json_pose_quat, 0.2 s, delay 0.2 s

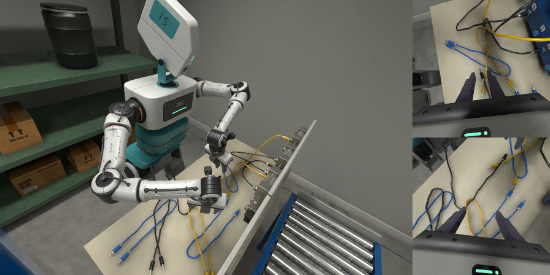R 480 -204 79, -17 30 -94, 86 50 0, 89. L 417 33 88, 6 40 -92, 99 -14 0, 34. Base. Camera 672 -615 764, -40 70 -59, 81 58 14
{"right": {"position": [0.480, -0.204, 0.079], "rotation": [0.152, -0.491, -0.853, -0.087], "gripper": 0.089}, "left": {"position": [0.417, 0.033, 0.088], "rotation": [0.135, -0.738, -0.643, -0.155], "gripper": 0.034}, "base": [0.000, 0.000, 0.000]}

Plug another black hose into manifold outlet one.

{"right": {"position": [0.481, -0.205, 0.061]}, "left": {"position": [0.417, 0.034, 0.063], "rotation": [0.148, -0.725, -0.653, -0.163], "gripper": 0.025}}
